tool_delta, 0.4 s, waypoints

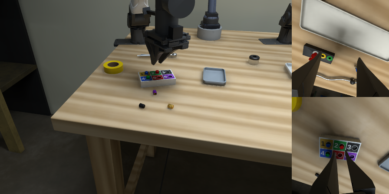R 27 270 615, 0 100 -3, 87 2 49, 21. L 549 219 586, -5 100 -7, 100 5 -5, 75. Camera 331, -1 54 84, 100 1 0

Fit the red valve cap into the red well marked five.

R500503529497503495501
